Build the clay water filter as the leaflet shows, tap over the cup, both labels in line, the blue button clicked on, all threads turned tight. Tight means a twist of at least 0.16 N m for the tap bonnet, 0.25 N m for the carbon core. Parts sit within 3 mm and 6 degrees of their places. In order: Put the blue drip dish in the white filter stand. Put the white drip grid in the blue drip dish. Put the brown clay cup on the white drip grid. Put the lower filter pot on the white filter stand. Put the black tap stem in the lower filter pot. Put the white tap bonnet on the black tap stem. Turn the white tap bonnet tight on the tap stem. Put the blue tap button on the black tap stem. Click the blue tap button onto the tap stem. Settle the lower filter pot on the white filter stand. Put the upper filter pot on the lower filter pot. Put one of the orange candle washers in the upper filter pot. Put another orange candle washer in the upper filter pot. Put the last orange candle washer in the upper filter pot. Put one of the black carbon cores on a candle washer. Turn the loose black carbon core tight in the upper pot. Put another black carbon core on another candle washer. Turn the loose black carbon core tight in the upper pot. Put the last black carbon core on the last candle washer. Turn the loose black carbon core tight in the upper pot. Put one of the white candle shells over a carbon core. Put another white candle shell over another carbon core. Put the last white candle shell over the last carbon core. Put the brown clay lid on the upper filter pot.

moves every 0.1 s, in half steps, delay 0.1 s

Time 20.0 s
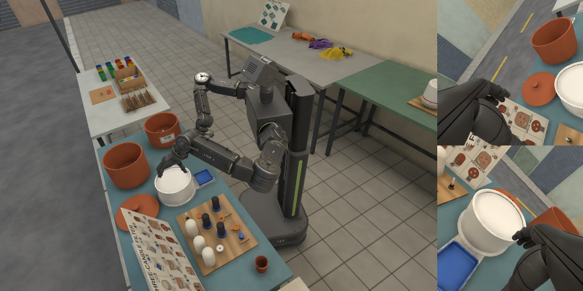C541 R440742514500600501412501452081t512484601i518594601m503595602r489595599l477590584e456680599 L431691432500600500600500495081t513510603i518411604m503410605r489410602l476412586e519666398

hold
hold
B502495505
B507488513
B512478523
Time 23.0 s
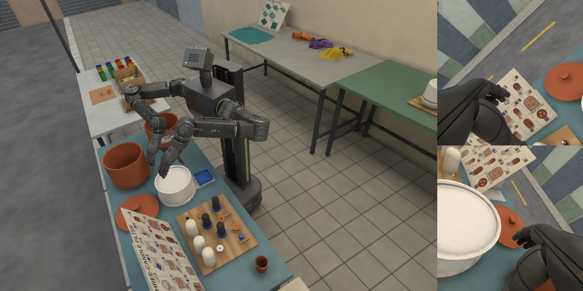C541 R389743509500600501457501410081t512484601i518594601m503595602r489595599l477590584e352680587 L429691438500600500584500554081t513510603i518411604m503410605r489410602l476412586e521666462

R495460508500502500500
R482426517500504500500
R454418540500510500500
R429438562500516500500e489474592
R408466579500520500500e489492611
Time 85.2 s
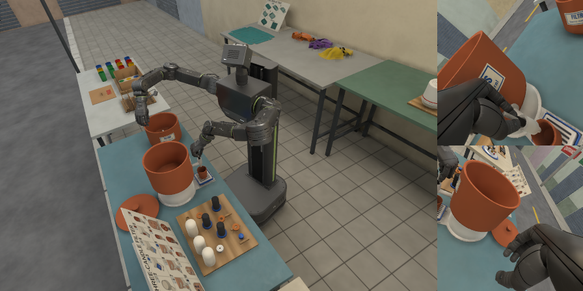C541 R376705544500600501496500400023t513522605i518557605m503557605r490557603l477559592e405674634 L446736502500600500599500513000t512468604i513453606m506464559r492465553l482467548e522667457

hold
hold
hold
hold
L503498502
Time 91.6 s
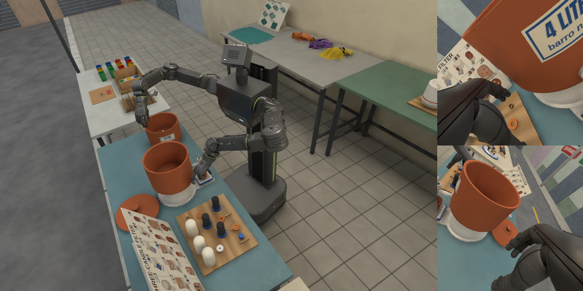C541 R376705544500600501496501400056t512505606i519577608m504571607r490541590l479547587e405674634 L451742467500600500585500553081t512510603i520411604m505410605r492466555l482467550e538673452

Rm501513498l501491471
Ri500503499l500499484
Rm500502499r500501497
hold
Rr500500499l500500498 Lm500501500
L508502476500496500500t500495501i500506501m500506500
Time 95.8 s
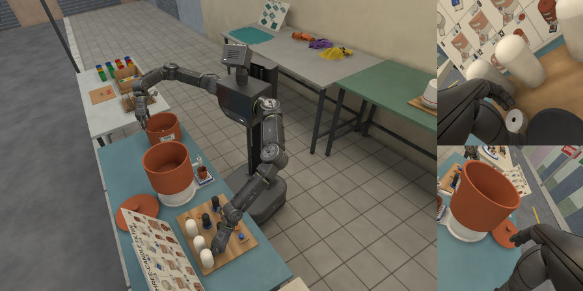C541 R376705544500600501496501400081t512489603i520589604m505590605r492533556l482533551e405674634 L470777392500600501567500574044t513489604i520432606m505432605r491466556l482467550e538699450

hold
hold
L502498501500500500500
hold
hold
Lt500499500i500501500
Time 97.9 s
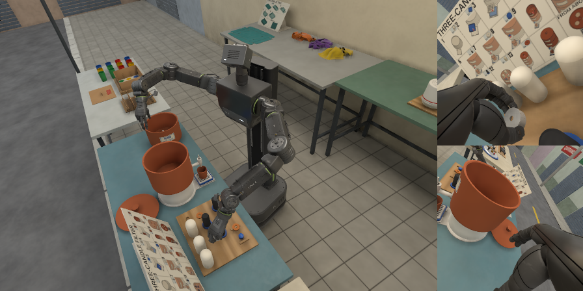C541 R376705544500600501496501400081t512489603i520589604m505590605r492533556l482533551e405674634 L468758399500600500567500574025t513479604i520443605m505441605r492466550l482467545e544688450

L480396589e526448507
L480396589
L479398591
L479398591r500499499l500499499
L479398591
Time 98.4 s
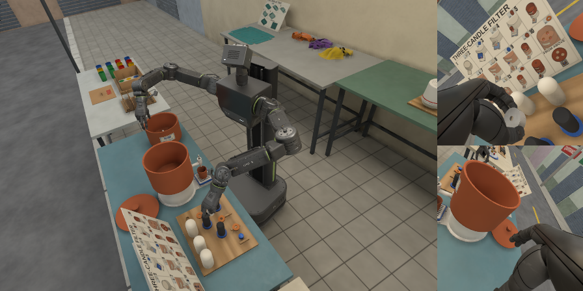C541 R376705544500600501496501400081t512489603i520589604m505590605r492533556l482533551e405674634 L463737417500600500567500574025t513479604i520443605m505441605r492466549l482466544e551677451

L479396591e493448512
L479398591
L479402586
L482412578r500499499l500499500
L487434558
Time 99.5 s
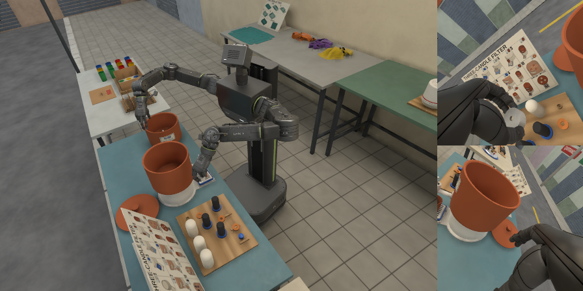C541 R376705544500600501496501400081t512489603i520589604m505590605r492533556l482533551e405674634 L457709440500600500567500574025t513479604i520443605m505441605r492465547l482465543e549663455

hold
hold
L503500499
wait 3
B500501498
B501506489
B502515473
B503525455
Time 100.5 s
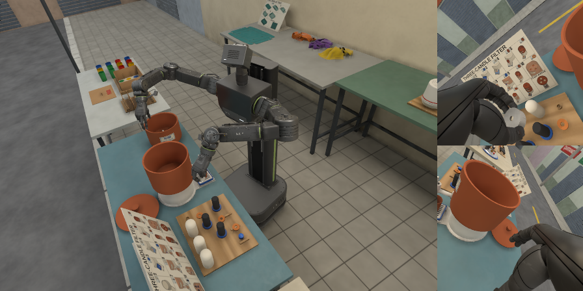C541 R376705545500600500495500400081t512489603i520589604m505590605r492533556l482533551e406674634 L456709441500600500568500573025t513479604i520443605m505441605r492465547l482465543e549663454

B505532442
B506535435
B506536434
B505533439
B504526450
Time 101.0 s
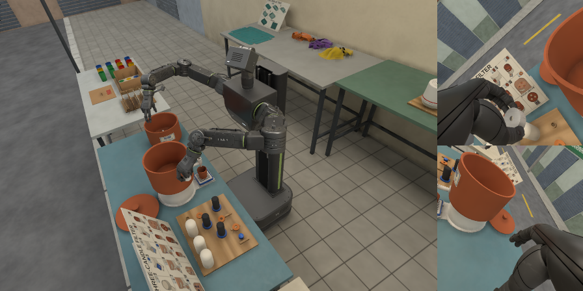C541 R381705561500600501475501403081t512489603i520589604m505590605r492533556l482533551e428674643 L439710442500600500581500558025t513479604i520443605m505441605r492465547l482465543e531663437

B503517467
B501508485
hold
hold
hold
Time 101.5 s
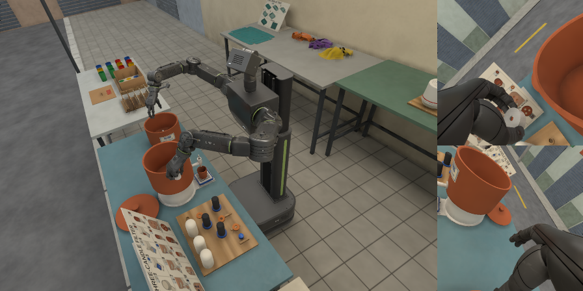C541 R385705569500600501465501406081t512489603i520589604m505590605r492533556l482533551e440674646 L429710445500600500587499549025t513479604i520443605m505441605r492465547l482465543e521663430

hold
hold
R511498464500486504500t500507501i500498501m500497500 L529496532500496500500
R517500431499474509500t500513501i500492501m500491500 L555494567500490500500
R524500402499462513500t500515501i500488501m500488500 L576490597500484500500e519456514
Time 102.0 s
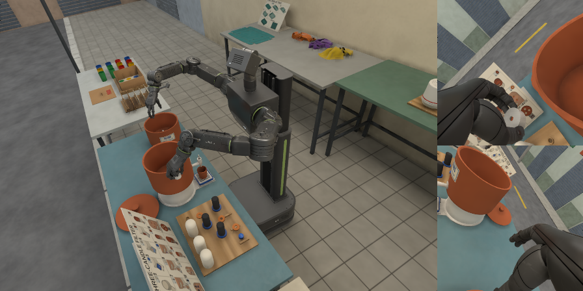C541 R385705568499600501467500406081t512491603i520589604m505589605r492533556l482533551e439674645 L430709446500600500587500550025t513479604i520443605m505441605r492465547l482465543e522663430

R526498391499460516500t500513500i500488500m500488500 L580490609500478500500t502487497r500499500e509426534
R525500388499458516500t500512500i500490500m500488500 L573490617500470500500e491394560
R525500388498458515500i500489500m500488500 L561492621501462498500e469378587
R525502388498458515500t500509500i500489500m500488500 L543492616501456498500e452374611
R527500389498458515500t500505500i500501500m501500500l501500499 L526494606501452498500e444384628
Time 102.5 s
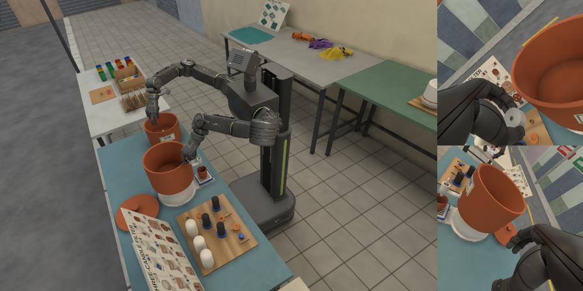C541 R389705546489599499495499400048t512511604i520571606m505571605r492533556l482533551e431670632 L444708469499600500577500563025t513480604i520443605m505441605r492464547l482465543e523648438

R527500389497456517500t501510499i500500499m500499500r500500499l501500498 L512494595501450498500e441404633
R527500389498456515500t500502500i500496500m500496500r499500500l500500499 L503496586500450500500e441424636
R525500388498458515500t500502500i500495500m500496500 L499502582500452500500e440446630
R524504390498458515500t500497500i500499500m500499500r500500501 L495514580500452500500e436468618
R523514399498462515500t500499500i500499500m500499500 L494542574500454500500e422494602
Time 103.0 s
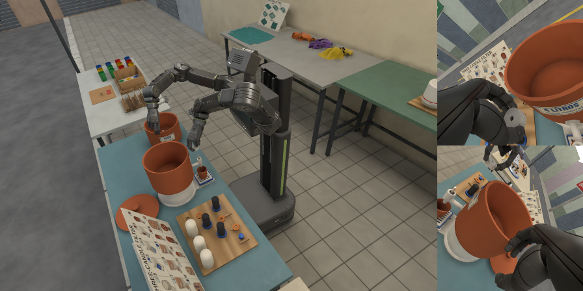C541 R394705522480598493526499404033t513518604i520564605m505564605r491533555l482532550e424669614 L447707489500600500550500586025t514480604i520443605m505441605r492464547l482465543e511628465

R521530414497466512500t500498500i500498500m500498500 L494570567500458500500e412518589
R514546443497478508500 L495590549501470498500e417532566
R508554468499488506500 L498592529500482500500e429536545
R505552489 L501578513e448532527
R505544496 L504558505502498501500e463524514
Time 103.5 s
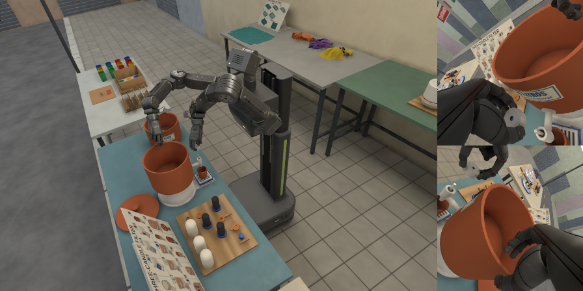C541 R396712506475596487546501411034t512516604i520562605m505562605r492533556l482532550e421672600 L445721501501600500525500597025t514480604i520443605m505441605r492464547l482465543e495631483

R504528500 L504534500
hold
L503504499
hold
hold
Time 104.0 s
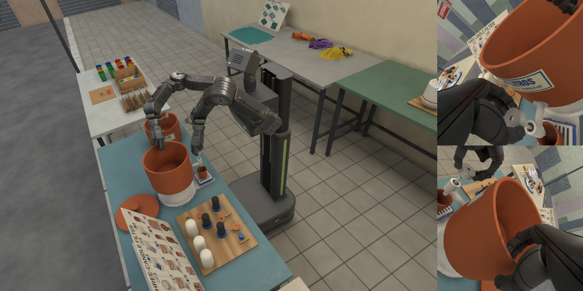C541 R397718506474596487547501412034t512516604i520562605m505562605r492533556l482532550e421675600 L445729502500600500525500597025t514480604i520443605m505441605r492464547l482465543e490633485

R503498499498500499500 L502508501t501477493i499511497m500511496e490510496
R502496501t500502500i500497500m500497500 L503518502t503467486i498517494m500516493e484518492
Rt500504500i500495500m500495500 L503524502e479524489
Ri500495500m500495500 L503522499t503468486i497518494m499517493e478526486
Rt500504500i500494500m500495500 L503518499499500502500t502470488i498517495m499516494e483520489
Rt500504500i500495500m500495500 L503518499t502474491i498515496m499514495
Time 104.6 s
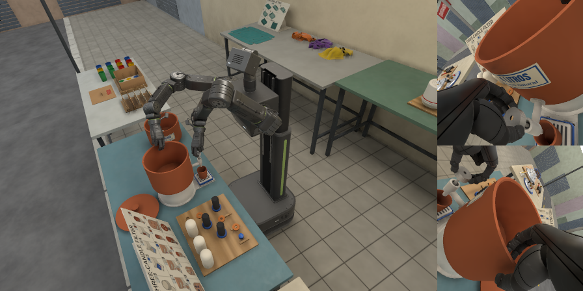C541 R397718506474596486547500412027t513519604i520558605m505558605r492533556l482532550e421675600 L446732502500600500525500597023t513478604i520443605m505441604r492464547l482465543e487636484

Ri500494500m500495500 L503518499t501479493i498512497m500511496
Rt500504500i500494500m500495500 L503518499t501484495i498509498m500509497e485520490
Rt500504500i500494500m500495500 L503516499t501488497i499507498m500506498e485520490
Rt500504500i500494500m500495500 L503516499t500491498i499505499m501505499
Rt500504500i500494500m500495500 L503518499t500493499i499504499m501504499
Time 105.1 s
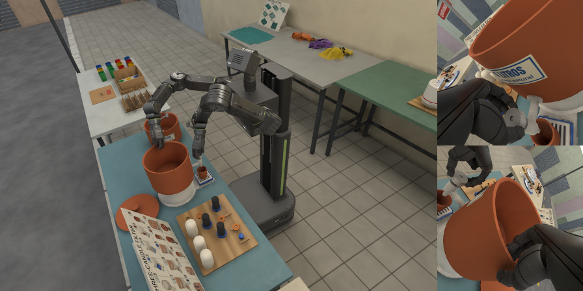C541 R397718506474596486547500412014t513524604i520550606m505551605r492533556l482532550e421675600 L446736502500600500525500597024t513480604i520443606m505442605r492464547l482465543e484640483

Rt500504500i500494500m500495500 L502518501t501491498
Rt500504500m500495500 L502516501t501486497i499506499m500506498
Rt500501500m500499500 L502514501t502480495i499509498m499508497e487520490
Rt502522491i497487494m499490494r500501498 L503510499t502478493i499510497m499510496
Rt506540475i494478487m498481486r500500497l501501498 Li498511497
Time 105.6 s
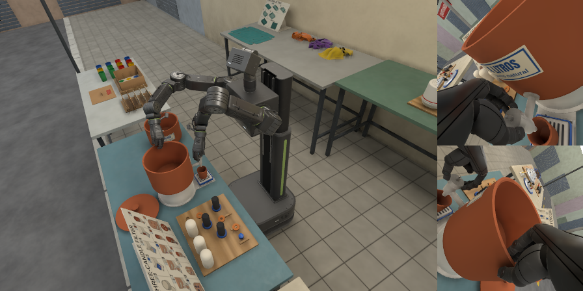C541 R397718506474596486547500412005t513527605i520545606m505545606r492533556l482532550e421675600 L446740502500600500525500597025t513480604i520443606m505441605r492464547l482465543e482642483

Rt509548460i491472481m498476481 Lt502482495i498510497m500510497
Rr500500498 Lt502483495m500509497
Rt509547461i491471481m498476482r500500498l500500498
Rr500500498 Lt502484495i499509497
Rr500500498l500500498 L503502499500524500500t502480494i499510497m500510497
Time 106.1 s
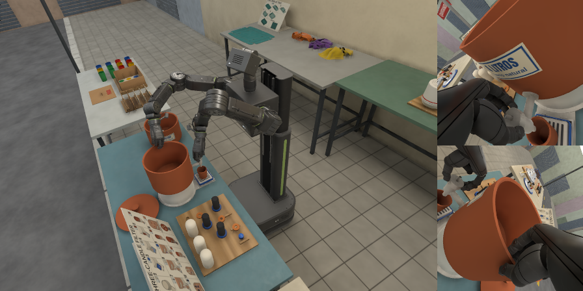C541 R397718506474596486547500412001t513530604i520544606m505544604r492534552l482533547e421675600 L445740502500600500525500597024t513479604i520443605m505441605r492464547l482465543e482644481

L503502499500568500500i499511497e516496463
Rr500500498l500501498 L504502500500610500500e528510414
L504500500500634500500e542522380
L504500500500642500500e555534362
Rr500501498l500501498 L506500501500644500500t501479494e571560344
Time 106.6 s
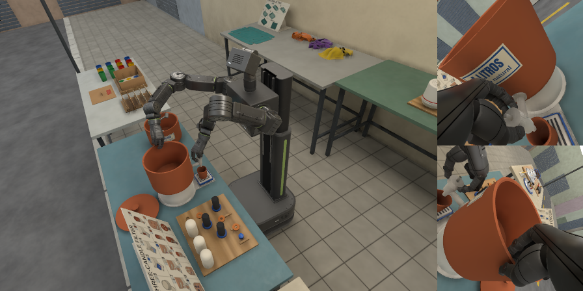C541 R397718506474596486547500412001t513530604i520543606m505544604r492534549l482534544e420675600 L446740502500600500575500566024t513479604i520444605m505442605r492464547l482465543e486644471

L506502501500644500500e585590334
L506502499500644500500e594606346
L504500498501620503500t501490498i499505499m500505499
Rr499501499 L502500497501578506500t501500500i500501500m500501500e550544442
L501500498501514503500t500501500i500499500m500499500
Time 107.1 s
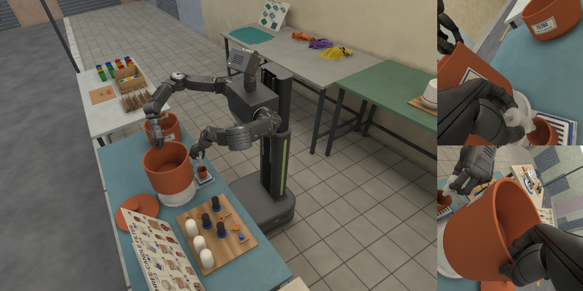C541 R397718506474596486547500412001t513530604i520543606m505543604r492535548l482535543e421675601 L446740502501600499597499475025t513480604i521443606m504441605r492464547l482465543e502659441

L500502500502446501500t500502500i500499500m500499500
L502502501500394500500t499502500i500498500m500498500e435516537
L501500503502368501500t500502500i500498500m500497500e412494570
L501498503499360502500t500506500i499493500m500494500r500502502l500502502e401452613
L501496503499358502500t500505500m501494500r500503503l500501502e410418651
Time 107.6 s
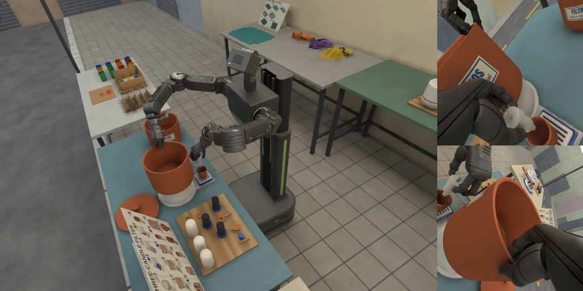C541 R397718506474596486547500412001t513530604i520543606m505543604r491535547l482535543e421675600 L446741502501600501597499525031t513483605i521440606m504438605r492464547l482465543e496662443

L502496501497356501500t499501500i499499500m501500500r500502505l501502504e428402676
L501496498496356500500t499498500e448414677
L501496498496378502500t499494500i500506500m500506500r500500505l501501505e468442642
L501496498496422502500t500494500i500506500m500505500
L501496498499486502500t500495500i500507500m500505500
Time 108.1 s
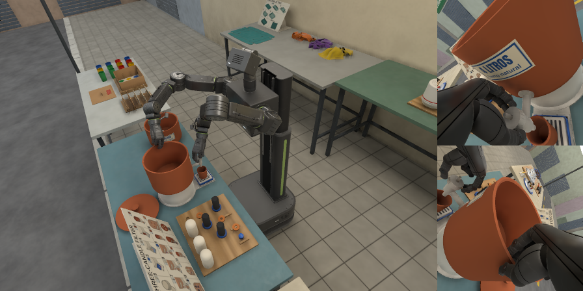C541 R397718506474596486547500412001t513530604i520543606m505544604r491535547l482535543e420675600 L446741502500600500534500594032t512483605i520439606m505438605r492467554l482467549e482646475

L501498498500556500500t500496500m500502500
L503498499500608500500t500496499i500503499m500502499e532498430
R503498499 L504500500500634500500t501487497i499505498m500505498r500499498l500500498e545520387
Ri490470480m498476483r500501500 L506500501500642500500t501480494i499509497m500508497r500500497
L507500500500644500500t500479493i499510497m500509497e573556350
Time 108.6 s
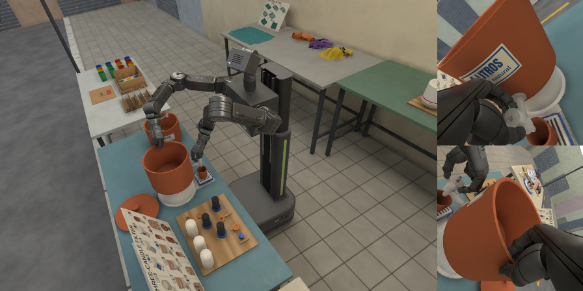C541 R397718506474596486547500412001t513530604i520543606m505544604r491535547l482535543e420675600 L445741502500600500575500566025t514480605i520443605m505441605r492466554l482467549e485645470

L507498500500644500500t500479493i499511497r500500498l501500498e588582340
L506498499500644500500t499480494m499509497r500500498e595604345
L505498496501620503500t499490498i499505499m500505499r500500499l500500499e583586387
L502498497501578506500t500501500i499500500m500501500r500500501l499500501
L501498498502514504500t500502500i500499500m501500500
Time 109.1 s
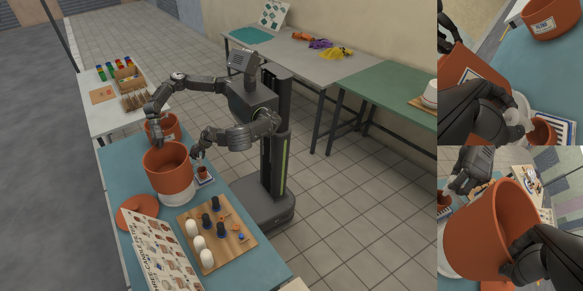C541 R397718506474596486547500412001t513530604i520543606m505543605r491536547l482535543e421675601 L446741502501600499597499475024t514479604i521443605m505441605r492466551l483467547e501660441

L500498500502444501500t500502500i500499500m500499500l500500501
L500498500500394500500t499502500i500498500m500498500e436516535
L502498501500368500500t500502500i500498500m500497500e408484575
L501498503499360502500t499505500i499493500m500494500r500500501l500500501e399438623
L499498502499358502500t499505500i499493499m500496500r500500502e409406660
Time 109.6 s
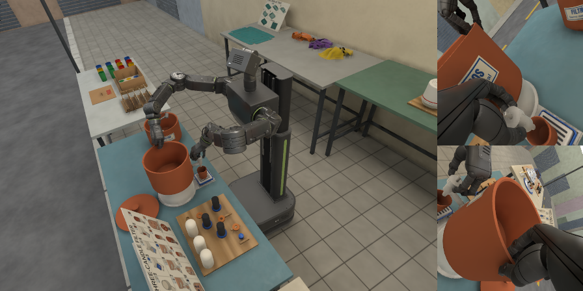C541 R397718506474596486547500412001t513530604i520543606m505543605r491536547l482535543e420675600 L446741502501600501597498525031t514482604i521439606m505438605r492466553l482467548e496663443

L500498500497356501500t499501500i499499500m500501500l500500501e428400679
L499498497496356500500t499499500i500502500l500500501e449414680
L501496498496378502500t499494500i500506500m500505500r500500501e467444644
L502496501496420502500i500505500m500505500
Li500505500m500505500
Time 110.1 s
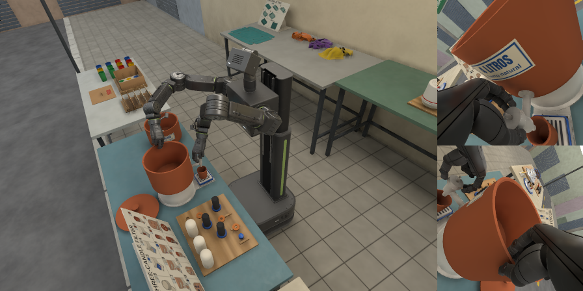C541 R397718506474596486547500412001t513530604i520543606m505543605r491536547l482535543e421675600 L446741502500600500534500594031t513482604i520438605m505438605r492466555l482467550e482646475

L503498499500488500500t500501500i500505500m500505500
Lt500496499i500502499m500502499
Lt501487497i499504499m500505498r500500498l501500499
Lt502479494i499507498m499508496l501500498
Lt502480494i499509498m499509497r500500497
L503498499500508500500t501486497i499507499m499508498l501500498
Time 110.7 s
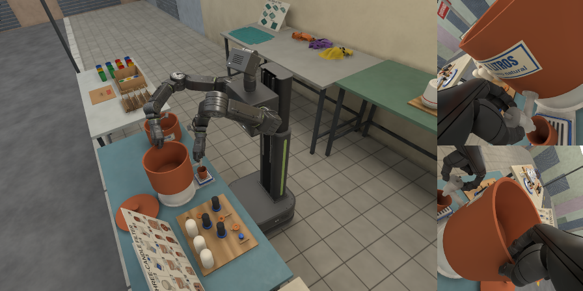C541 R397718506474596486547500412001t513530604i520543606m505543605r491536547l482535543e421675600 L446741502500600500525500597025t513479604i520441605m505441605r492466554l482467549e481645480

L501498498500546500500t501487497r500500498l500500498e515488488
L503498499500590500500r500500498e526492450
L504500500500624500500r500500498l500500498e538512401
L504500500500638500500t500484496r499500498e549528373
L504500500500642500500t500482495i500508498m501508497r499500498l500499498e565542359
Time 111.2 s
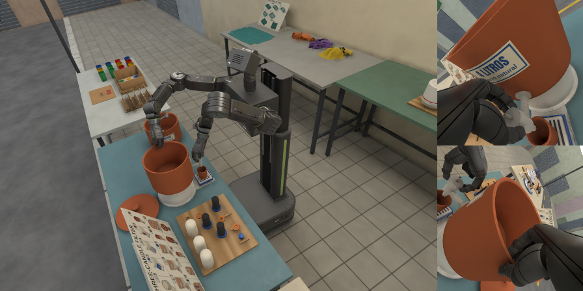C541 R397718506474596486547500412001t513530604i520543606m505543605r491536547l482535543e420675600 L446741502500600500561500579025t514480604i519442605m504442605r492466551l482467546e485644473

L504500500500642500500t500480494i500509497e579568344
L504498500502644501500m500509496r500499498e591592342
L504498498502636501500t500485496i499507498m500507497r500499499l500500499e590598363
L504498498502600504500t501495499i499502500m500503499r500500501l501500500
Rt507547461m498478484 L503498499501548503500t501501500i499500500m500500501l500500501
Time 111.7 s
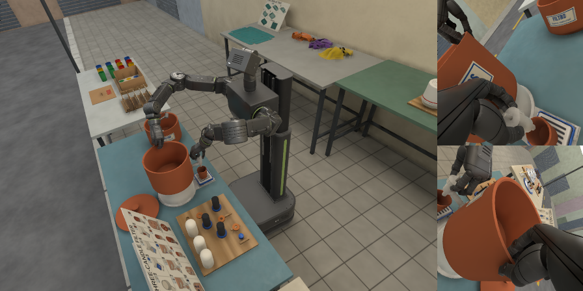C541 R397718506474596486547500412001t513530604i520543606m505543605r491536547l482535543e420675601 L446741502502600500599498489025t512479604i520442605m505441605r492466548l482466544e500657443

L502498501501476503500t501502500i500499500m500499500
L499500502500416500500t500503500i500499500m500499500
L499500502502376501500t500503500i500498500m500498499e421508552
L501498503502362501500t500506500i500494500m500495500r500500501e404464598
R502498501500500500500 L501498503499358502500i500494500m500495500r500500503l501501502e404420643
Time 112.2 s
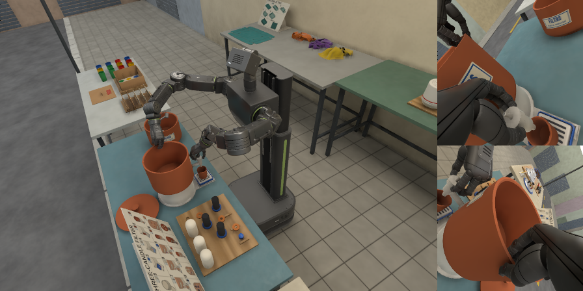C541 R397718506474596486547500412001t513530604i520543606m505543605r491536547l482535543e420675600 L446741502501600500600499504030t514482604i520439605m505439605r492466550l482466545e498663441

L499498502497356501500t499501500i500499500m500499500r500500503e419398676
L500498500496354500500i500502500m500502500r500500503l501501503e437408680
L499496497497362501500t499496500m500503500r500500504l500500504e457436659
L501496498497398501500t500495500i500505500m500505500
L502496501499450502500i500505500m500505500
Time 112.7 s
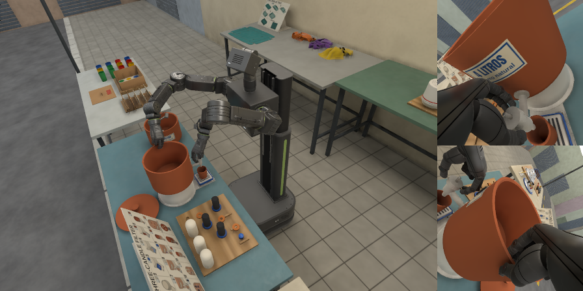C541 R397718506474596486547500412001t513530604i520543606m505543605r491536547l482535543e420675600 L446741502501600501548499588035t513484604i520437605m505437605r492467554l482467548e482647472

L503498499499522502500t500496500i500505500m500505500
L503498499500584500500t500496500i500505500m500502500
L504498500500624500500i500502499m500502499e539510407
L504498500500638500500t500488497i499505498m500505498r500500498l500500498e552526375
L504500500500642500500t501481494i499508497m500509496e564544356
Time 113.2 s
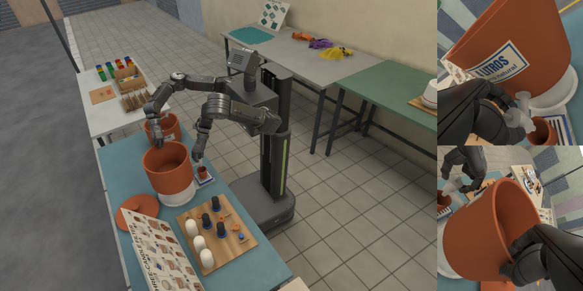C541 R397718506474596486547499412001t513530604i520543606m505543605r491536547l482535543e420675600 L446741502501600500568499573027t514481605i520442605m505441605r492467556l482467550e486646467

L506498501502644501500t500480494i499510498m500510497r500500497l501500498e582568346
Ri490470479 L506498501502644501500t500480494i499510498m500511497l501500498e593594343
L506498499501636503500t500485496i499508498m500508497e590588370
L502498497500598504500t501496499i499503499m500504499r500500501l499500500
L503498499501548503500t501501500i500500499m500500499
